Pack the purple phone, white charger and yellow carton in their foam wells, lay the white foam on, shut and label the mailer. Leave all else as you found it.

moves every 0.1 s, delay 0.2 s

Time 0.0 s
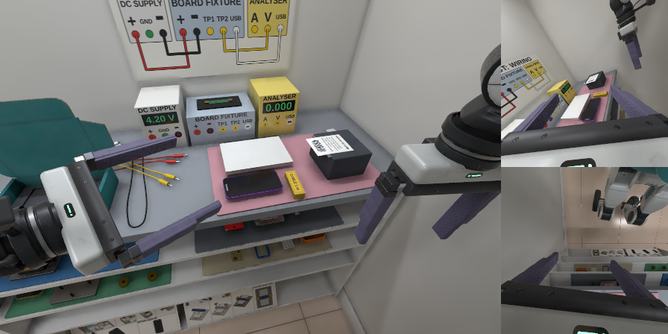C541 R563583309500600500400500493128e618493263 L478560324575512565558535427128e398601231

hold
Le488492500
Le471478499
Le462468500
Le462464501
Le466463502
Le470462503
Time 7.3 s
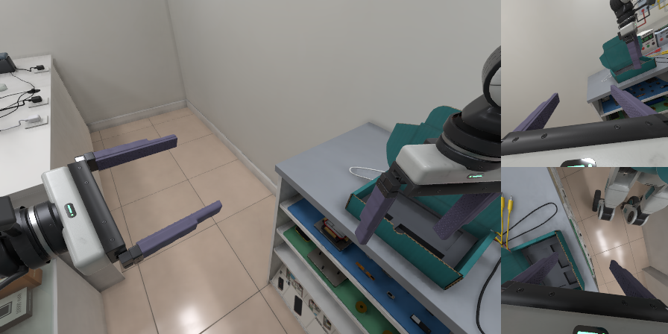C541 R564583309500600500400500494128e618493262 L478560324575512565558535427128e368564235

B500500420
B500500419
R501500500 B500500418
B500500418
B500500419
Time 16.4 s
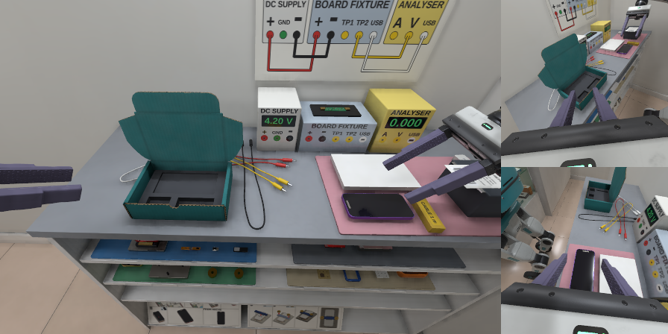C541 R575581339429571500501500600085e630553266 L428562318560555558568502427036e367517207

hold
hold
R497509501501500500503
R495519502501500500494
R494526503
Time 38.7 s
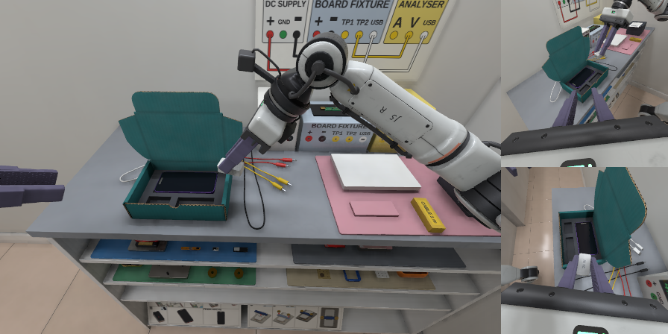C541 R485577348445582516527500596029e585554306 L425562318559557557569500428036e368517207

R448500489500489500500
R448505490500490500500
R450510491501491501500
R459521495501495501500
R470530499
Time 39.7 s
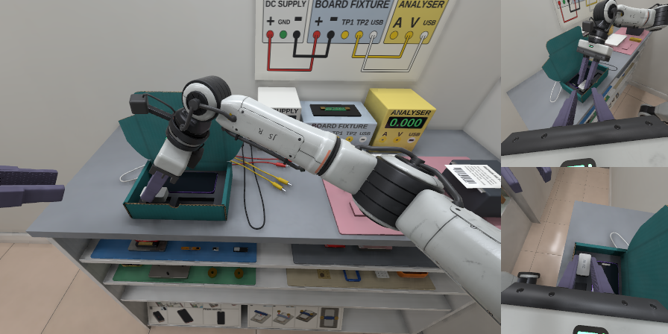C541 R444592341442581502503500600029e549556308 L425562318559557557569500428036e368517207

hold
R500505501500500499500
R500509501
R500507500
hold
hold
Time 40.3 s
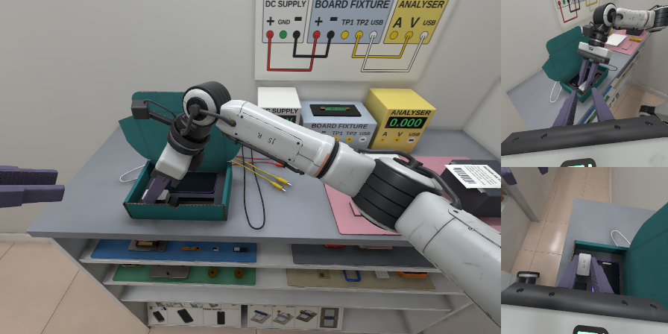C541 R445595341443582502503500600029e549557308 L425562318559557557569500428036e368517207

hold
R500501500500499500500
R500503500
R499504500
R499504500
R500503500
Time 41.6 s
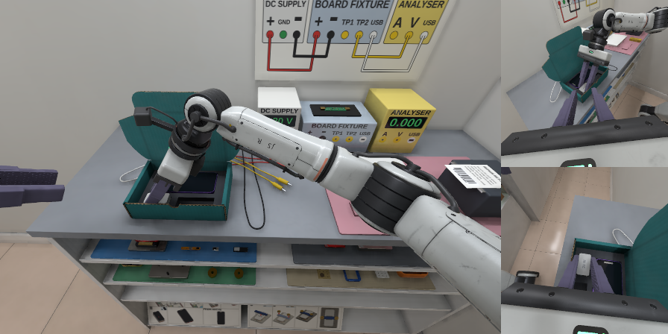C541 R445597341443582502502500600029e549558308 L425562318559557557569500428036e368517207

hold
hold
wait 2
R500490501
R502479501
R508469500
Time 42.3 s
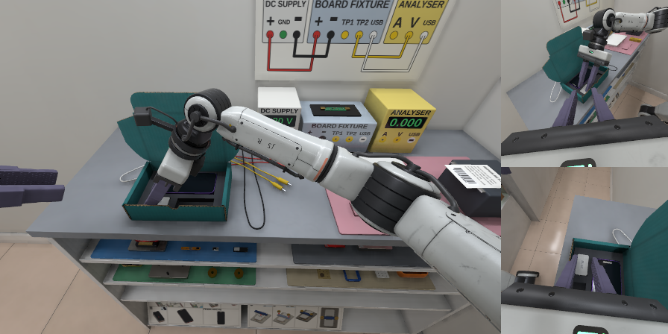C541 R444597341443582501502500600035e549558308 L425562318559557557569500428036e368517207

R516465500500501499500
R529468500499505499500
R541475498499509499500e536496503
R550485498499513499500e545505499
R553493498498516499500
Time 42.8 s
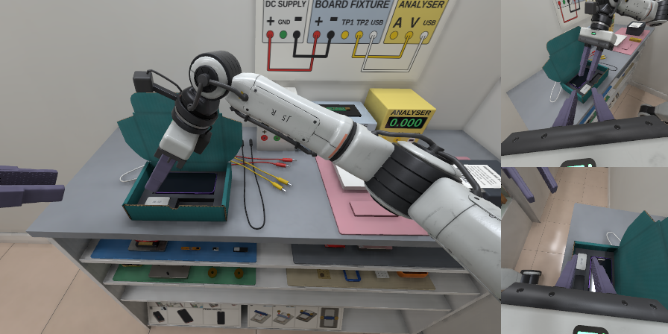C541 R454580341444582504508500600035e559551310 L425562318559557557569500428036e368517207

R554497498497517499500
R554498498497517498505
R555499498498517498500
R555499498498517498500
R555498498498517498500
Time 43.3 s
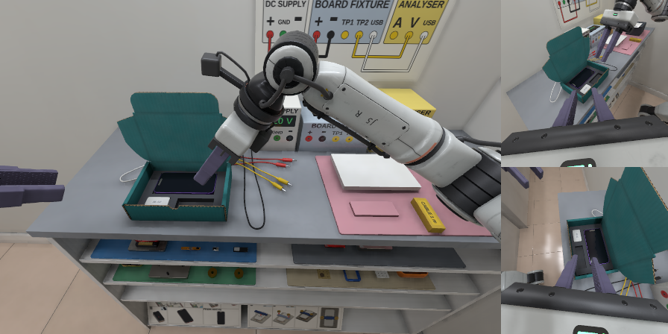C541 R480576340447583517534502594035e580553308 L425562318559557557569500428036e368517207

R555498498497518498500
R556499498497518498500
R556499498498517498500
R556498497498517498500
R555498497498517498503
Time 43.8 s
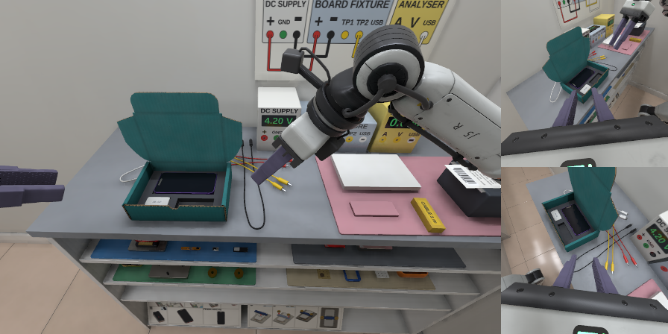C541 R510575339458585530563504578040e602552298 L425562318559557557569500428036e368517207

R555498497498517498500
R556498497498518498500
R556498497498518498500
R555498497497517498503
R555497497498517499497
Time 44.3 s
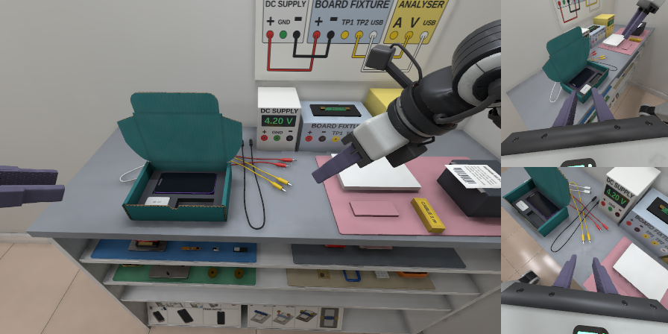C541 R543573337473587540586504550043e623548279 L425562318559557557569500428036e368517207

R556497497498517498500
R556498496498517498500
R555498496498517498500
R556498496498517498500
R554499496498517498500
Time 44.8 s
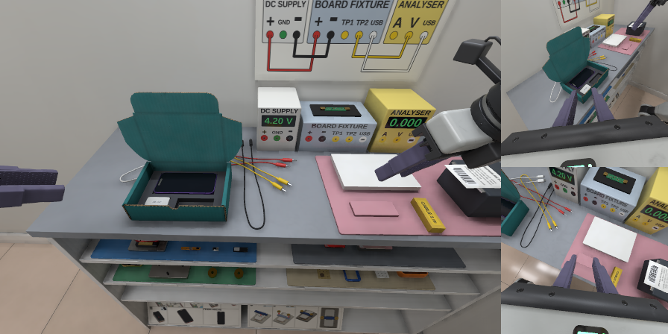C541 R570572336487589543597503523040e632543263 L425562318559557557569500428036e368517207

R546508496499515499500
R535518497499511499504
R521524498499506499500
R509524499500503499500
R502515499500501499497
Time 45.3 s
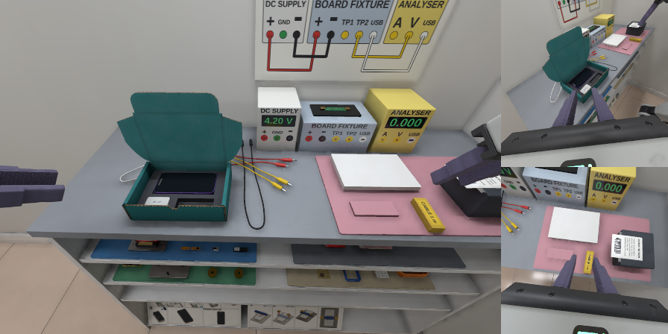C541 R597577333501591542600501494040e638535245 L425562318559557557569500428036e368517207

R500505500
hold
hold
hold
hold
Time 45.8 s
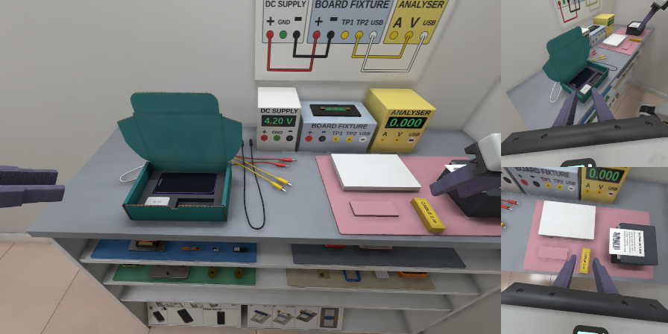C541 R599582333503591542600500493041e638535243 L425562318559557557569500428036e368517207

R501509502
R502518504
R503525506
R503528506
R502527505
R501523503
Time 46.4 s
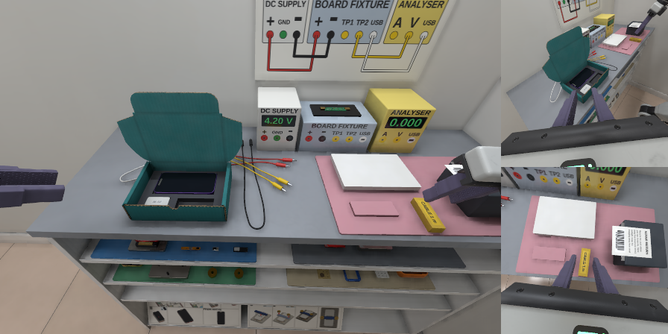C541 R600590335503591542600500493041e638536244 L425562318559557557569500428036e368517207

R501519502
R501515502
R500508501
hold
hold
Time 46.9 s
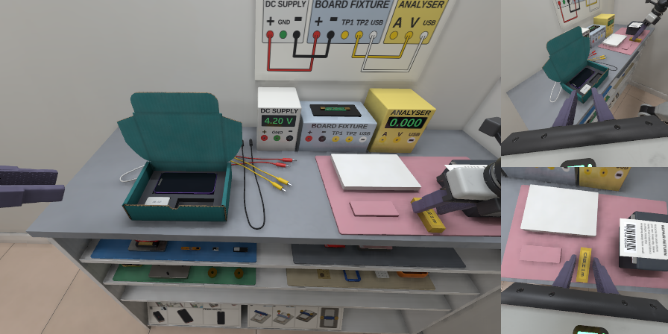C541 R600601337503591542600500493041e638537245 L425562318559557557569500428036e368517207

R500500500
R500500500500500500492
hold
R500500500
hold
R500500500500500500492
hold
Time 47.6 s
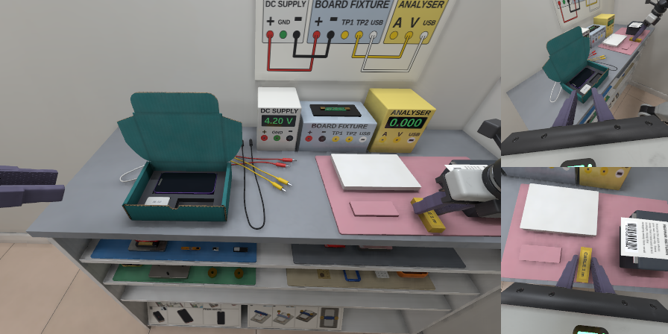C541 R600601337503591542600500493033e638537244 L425562318559557557569500428036e368517207

R500500500500500500492
hold
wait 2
R500488499
R500476497
R500465495
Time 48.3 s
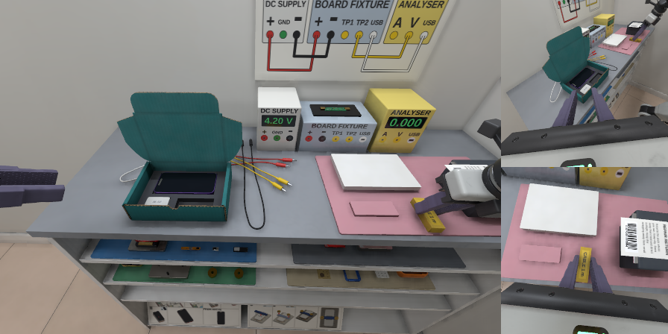C541 R600601337503591542600500493027e638537244 L425562318559557557569500428036e368517207

R497460495500499500500
R489460496500495500500
R479465498500491500500
R468477500500486500500
R460489502500483500500
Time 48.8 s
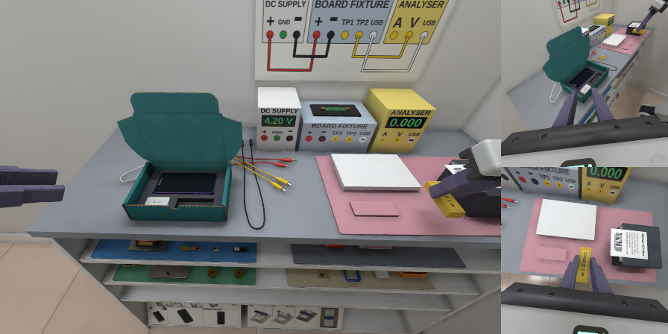C541 R597581335501590543600500498027e637536246 L425562318559557557569500428036e368517207

R457496504500482500500e493510529
R457499504500482500500
R457500503500482500500
R457501502500482501500
R457501503500482501500
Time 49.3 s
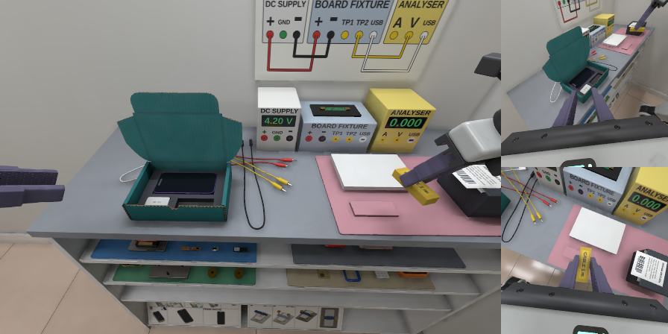C541 R575577336488591540596500529027e633543261 L425562318559557557569500428036e368517207

R457501503500482501500
R457500502500482500500
R457500502500482500500
R458500502500482501500
R458501502501482501500
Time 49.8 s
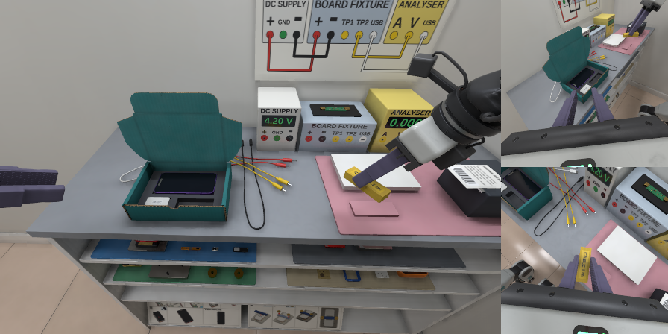C541 R551577337475591534580500560027e624548278 L425562318559557557569500428036e368517207

R458500502501482501500
R457500502500482500500
R458500502500482500500
R458500502501482500500
R458500501501482501500
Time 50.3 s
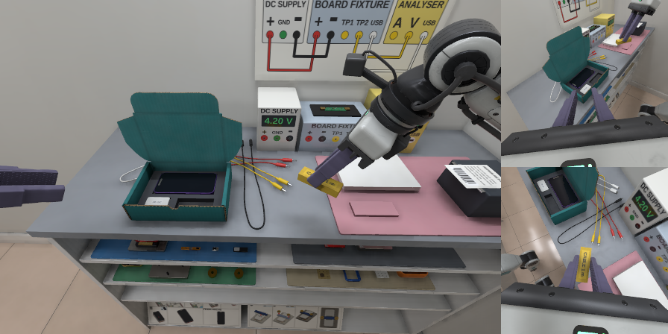C541 R531577338465591524558500582027e613551290 L425562318559557557569500428036e368517207

R459500501500482501500
R459500502500482500500
R459501502501482500500
R458502501501483501500
R459505501501485501500
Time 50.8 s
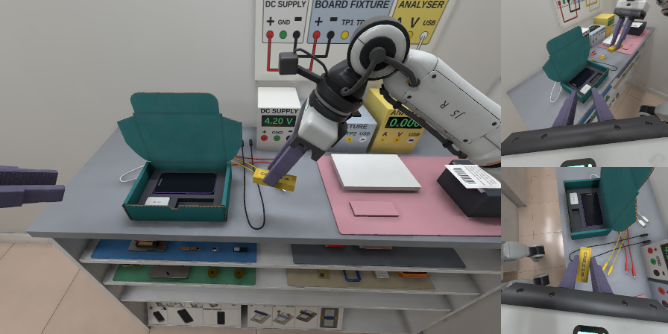C541 R508577339459591511526501596027e595551302 L425562318559557557569500428036e368517207

R464507501501490500500
R469508501500494500500
R473510501500497501500
R475513501
R477513500
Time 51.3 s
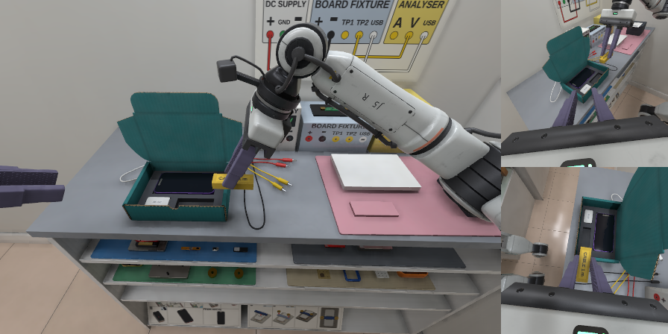C541 R486581339458591500502500600027e575551309 L425562318559557557569500428036e368517207

R481511500
R489507500
hold
hold
hold
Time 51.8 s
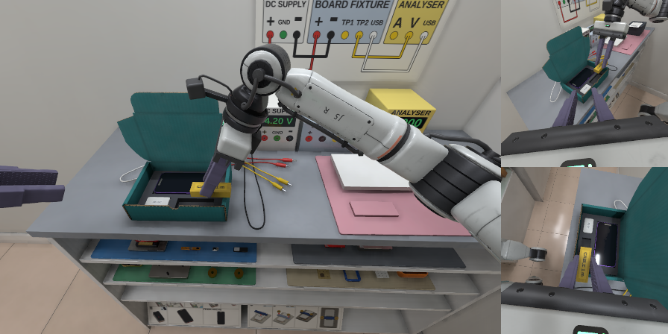C541 R476586340457590501502500600027e569552310 L425562318559557557569500428036e368517207

R490501500500500499500
R481503500
R477507500
R479511501
R485513501
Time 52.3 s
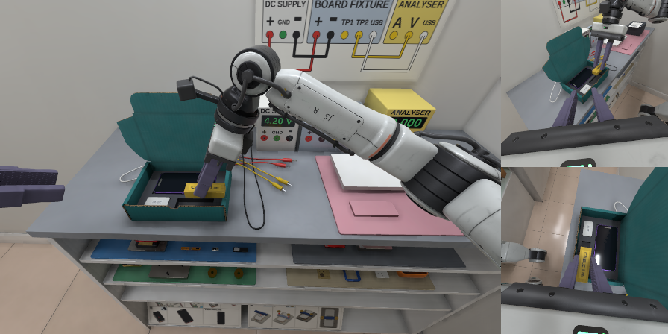C541 R471587340458591501502500600027e563552310 L425562318559557557569500428036e368517207

R492513500501500500500
R497512500
R500511500
R501507500
hold
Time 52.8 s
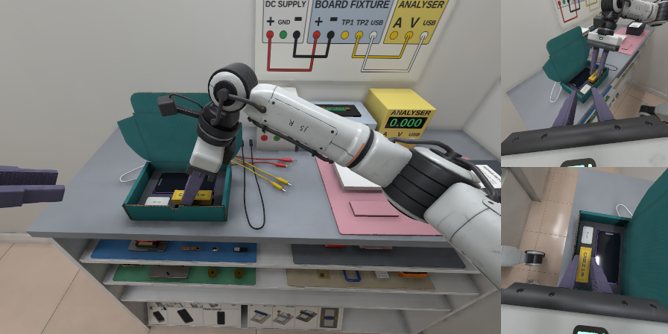C541 R466593340458591501502499600027e560554310 L425562318559557557569500428036e368517207

R500500500
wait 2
R500501500499500500500
R500502500
R500503500
R500504500
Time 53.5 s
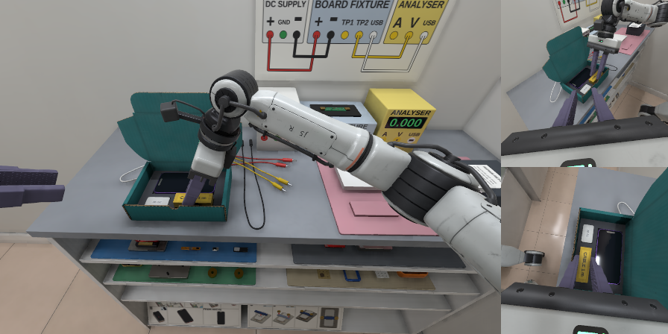C541 R466596340458591501502500600027e560555310 L425562318559557557569500428036e368517207

R500504500
R500503500
hold
hold
hold
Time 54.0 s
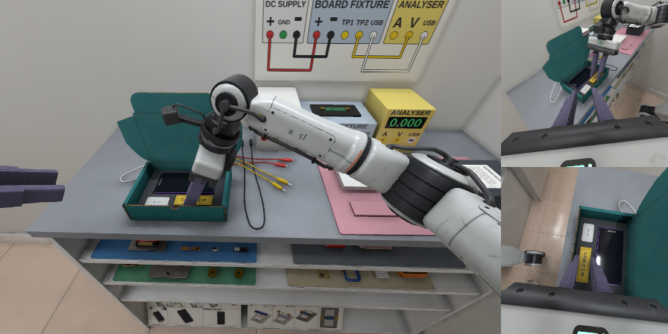C541 R466597340458591500502500600027e560556309 L425562318559557557569500428036e368517207

R500500500500500500515
R500500500500500500506
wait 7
L503500500499501500500
L509501499498502500500
L514503499498504500500
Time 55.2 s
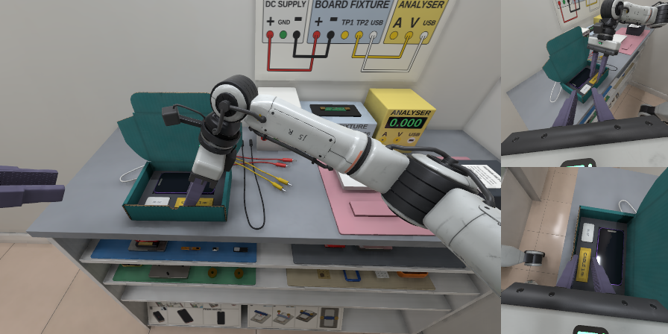C541 R466597340458591500502500600033e560556309 L425562318559557557569500428036e368517207

L519503499497505500500
L523503498496506499500e495506518
L526504496496506499500
L527503496496506498500
L527502496496506497500e494519520
